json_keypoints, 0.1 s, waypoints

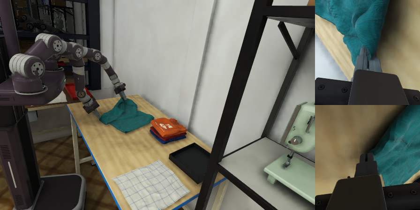R 341 125 38, 47 12 -87, 79 40 48, 2. L 552 392 57, 43 -49 -76, -50 58 -65, 6. Base. Camera 409 -1117 711, 26 87 -41, 97 -24 11
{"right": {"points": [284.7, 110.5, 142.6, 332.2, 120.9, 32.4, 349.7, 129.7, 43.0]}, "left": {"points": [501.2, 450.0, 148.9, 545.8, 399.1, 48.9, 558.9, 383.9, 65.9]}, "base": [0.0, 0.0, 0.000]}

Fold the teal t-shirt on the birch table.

{"right": {"points": [278.6, 128.4, 132.9, 322.6, 138.2, 21.2, 338.8, 146.3, 30.2]}, "left": {"points": [483.5, 476.5, 121.5, 528.5, 425.4, 21.9, 540.2, 411.8, 36.9]}, "base": [-0.1, 0.7, -0.001]}
